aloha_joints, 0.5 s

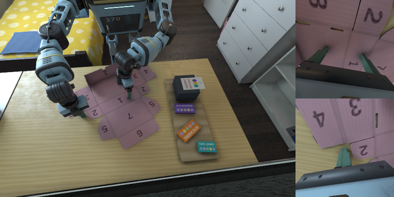R joints 121 18 -94 33 92 -84 -2, 712 -278 12, 1 1 -100, -29 96 0, 0. L joints 112 0 -77 60 75 -87 -16, 603 -49 16, 4 -13 -99, 96 28 0, 99. Torso joints 291. Base. Camera 1057 -25 653, -50 12 -86, 21 98 2
[1.955, 0.003, -1.338, 1.054, 1.307, -1.526, -0.271, 0.90, 2.111, 0.315, -1.633, 0.568, 1.613, -1.469, -0.038, 0.00, 0.291, 0.000, 0.000, 0.000]

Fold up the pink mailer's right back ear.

[1.941, 0.002, -1.346, 1.050, 1.300, -1.511, -0.273, 0.91, 2.120, 0.268, -1.622, 0.539, 1.605, -1.483, -0.055, 0.00, 0.291, 0.000, 0.000, 0.001]
